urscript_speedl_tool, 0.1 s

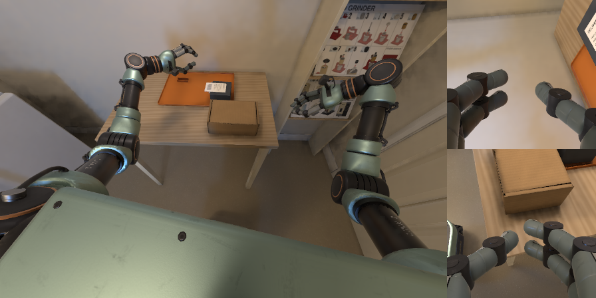R 281 409 439, -65 72 26, 25 -11 96, 5, tips 0 -12 145, 12 10 146, -12 10 146. L -136 349 684, 80 16 58, -21 98 2, 26, tips 0 22 146, 12 -21 147, -12 -21 146. Base. Head 12 58. Camera 598, 0 85 53, 100 0 0

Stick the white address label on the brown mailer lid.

speedl(in_tool([-0.064, -0.009, 0.067, 0.00, 0.00, 0.00]), a=5) # right
rq_move(245) # right
set_thumb([0.000, 0.000, 0.000]) # right
set_index([0.000, 0.000, 0.000]) # right
set_middle([0.000, 0.000, 0.000]) # right
speedl(in_tool([0.012, 0.089, 0.017, 0.00, 0.00, 0.00]), a=5) # left
rq_move(201) # left
set_thumb([0.000, 0.000, 0.000]) # left
set_index([0.000, 0.000, 0.000]) # left
set_middle([0.000, 0.000, 0.000]) # left
set_base([0.000, 0.000, 0.00])
set_head([0.00, 0.00])
